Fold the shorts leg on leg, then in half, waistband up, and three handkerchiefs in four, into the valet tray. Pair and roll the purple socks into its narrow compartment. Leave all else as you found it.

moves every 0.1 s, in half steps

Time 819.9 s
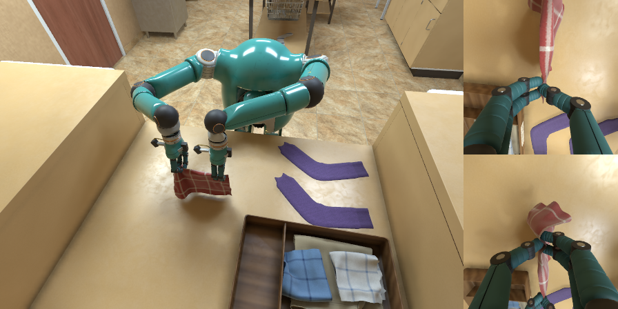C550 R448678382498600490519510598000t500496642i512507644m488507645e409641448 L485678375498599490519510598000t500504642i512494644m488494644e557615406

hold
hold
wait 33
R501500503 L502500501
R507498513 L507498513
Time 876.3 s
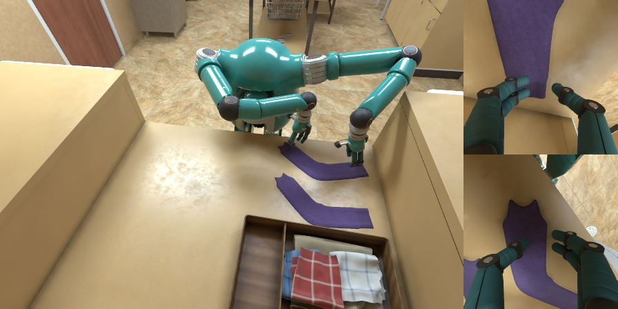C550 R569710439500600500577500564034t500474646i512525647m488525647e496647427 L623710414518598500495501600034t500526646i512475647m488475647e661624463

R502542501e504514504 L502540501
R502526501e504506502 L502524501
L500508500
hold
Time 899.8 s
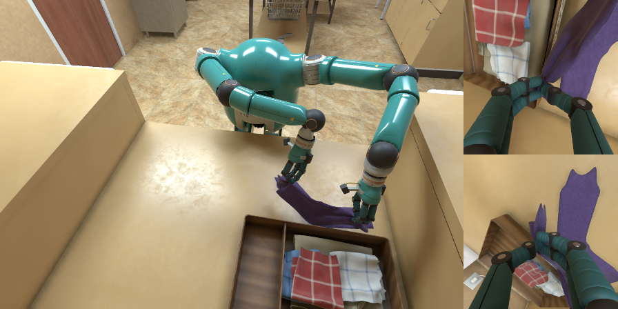C550 R547685372478593470581535547000t500497642i512501644m488503644e496631428 L595686336495595469505532595000t500506643i512494645m488494644e632617420

R501524503e499506497 L501524503
R501524503e501504498 L501524503
R503524504 L503524504
R505524507497500501500 L504522506497500501500
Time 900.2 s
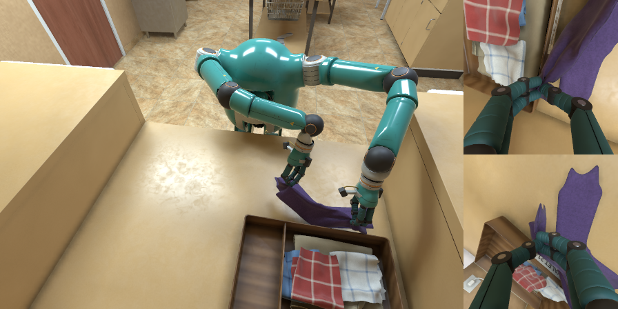C550 R547691373477593470581535547000t500497642i512501644m488503644e496632428 L595691336495595469505532595000t500506643i512494645m488494644e633618419

R508524511 L508526511
R511524514498500504500 L511524514496500503500
R512522515 L512524515
R513522518497500501500 L514522516
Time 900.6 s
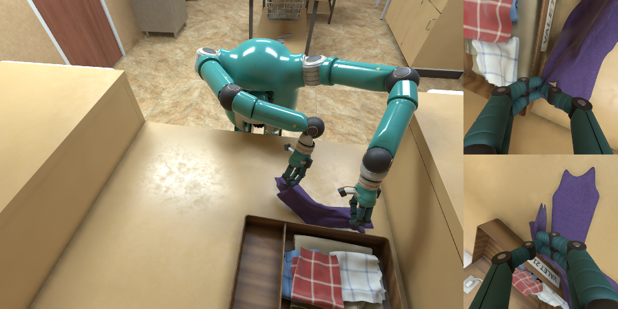C550 R549695375476592469580537547000t500497642i512501644m488503644e498635428 L597696339494594467505534594000t500506643i512494645m488494644e636620421

R513522518497500501500 L512522517499500502500
R512524517 L512524517496500503500
R512524515497500501500 L512524515
R512524515496500503500 L512522515499500502500
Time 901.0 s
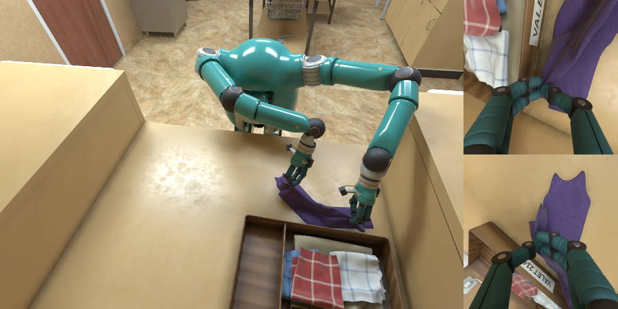C550 R552701379475591467580538546000t500497642i512501644m488503644e499637428 L600702342492593465504535593000t500506643i512494645m488494644e639621424

R512524515 L511522514499500502500
R510522516499500502500 L511522514497500501500e512500513
R511520514497500501500 L511522514497500501500e510498512
R511522514 L511520514499500502500
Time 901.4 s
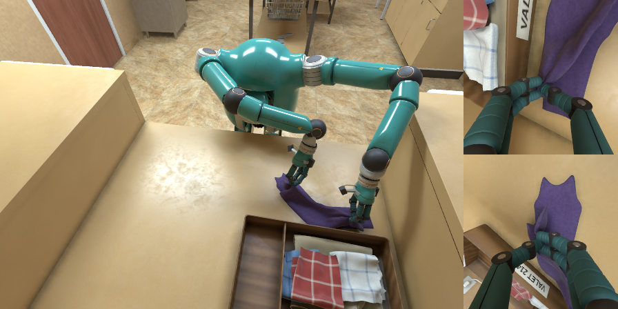C550 R555705382474590465579540546000t500497642i512501644m488503644e501640429 L602706345492593464504537593000t500506643i512494645m488494644e642622426

R511522514499500502500 L511522514
R511520514 L510522512
R509518513 L510520512
R509518513 L509518513
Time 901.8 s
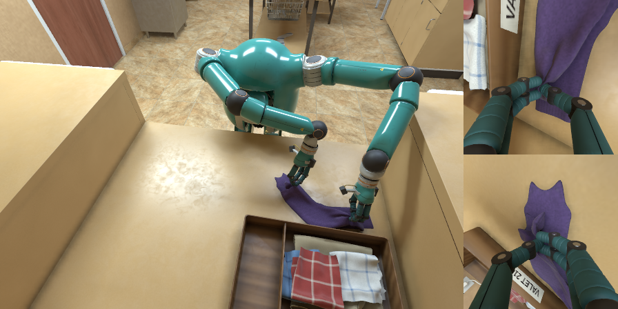C550 R557710385473590465579541545000t500497642i512501644m488503644e503643430 L605711348491593464504537593000t500506643i512494645m488494644e643623428

R510518512 L507518513
R508516511 L508516511
R504510506
hold
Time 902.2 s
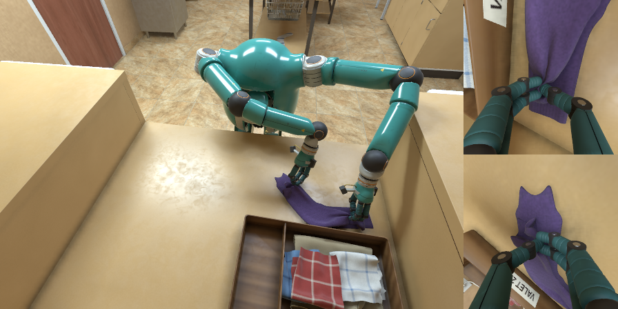C550 R558713387473590465579541545000t500497642i512501644m488503644e505644431 L606714350491593464503537593000t500506643i512494645m488494644e644624429

hold
L500502500
hold
L500500500
L498496499499498493500
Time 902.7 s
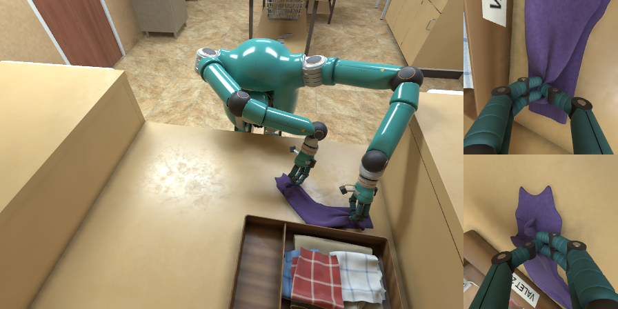C550 R558713387473590465579541545000t500497642i512501644m488503644e505644431 L606714350491593464504537593000t500506643i512494645m488494644e644624429

L496492496500496487500
R500500500 L495490493502496483500
L496488494502494483500
L496488496501494480500
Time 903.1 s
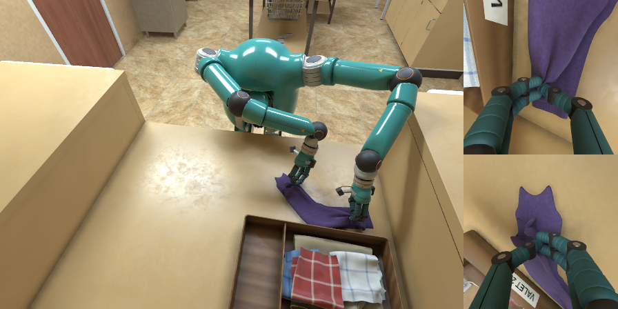C550 R558713387473590465579541545000t500497642i512501644m488503644e505644431 L606712349502593464504535593000t500506643i512494645m488494644e641622426

L496488496502494479500
L494488495502494479500
L495488493501494480500
L495488493503496481500e469486477
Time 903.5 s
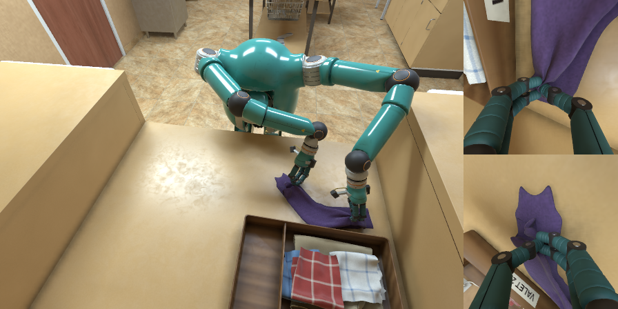C550 R558713387473590465579541545000t500497642i512501644m488503644e505644431 L605710348518592466506534594000t500506643i512494645m488494644e636621421

L496488496504496479500
L494488495501494480500
L496492496501494480500
L496492496502494483500
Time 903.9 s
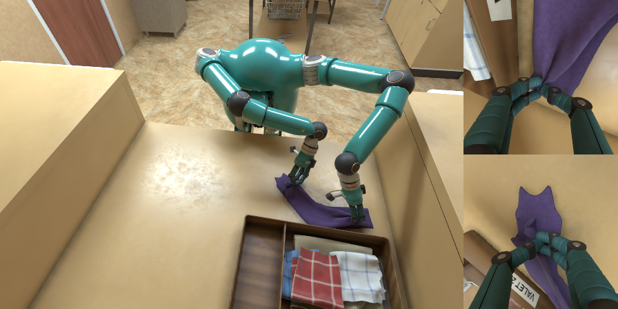C550 R558713387473590465579541545000t500497642i512501644m488503644e505644431 L604707347532589468507531595000t500506643i512494645m488494644e629619416

L497492496503496486500
L499494497
L498498499499500497500
L500500500
